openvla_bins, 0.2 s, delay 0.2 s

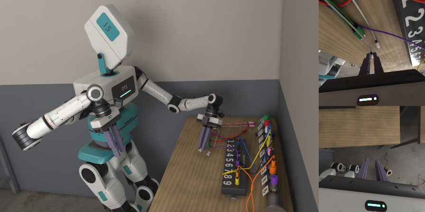R -161 184 1190, 32 91 26, -45 39 -80, 27. L 220 215 1529, -28 96 -3, 72 19 -67, 13. Base. Camera 1659, -11 -92 -39

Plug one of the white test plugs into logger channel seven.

128 128 128 128 128 128 53 134 126 110 150 165 114 0 128 128 128
